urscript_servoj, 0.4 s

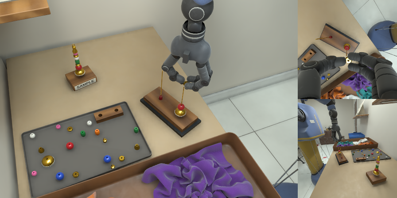R joints 117 50 -119 127 -73 8 14, 611 -278 192, 1 0 -100, -87 50 -1, 3, tips 0 -14 158, 15 10 159, -15 12 161. Torso joints 705. Base. Camera 807 324 820, -9 -66 -75, -99 13 1
servoj([2.0374, 0.8717, -2.0844, 2.2124, -1.2821, 0.1374, 0.2371])
rq_move(250)
set_thumb([0.000, -0.014, 0.158])
set_index([0.015, 0.010, 0.159])
set_middle([-0.015, 0.012, 0.161])
set_torso([0.705])
set_base([0.000, 0.000, 0.0000])

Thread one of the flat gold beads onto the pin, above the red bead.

servoj([2.0225, 0.8554, -2.0968, 2.2039, -1.2940, 0.1083, 0.2388])
rq_move(255)
set_thumb([0.000, -0.012, 0.157])
set_index([0.015, 0.009, 0.160])
set_middle([-0.015, 0.010, 0.159])
set_base([0.000, 0.000, 0.0003])
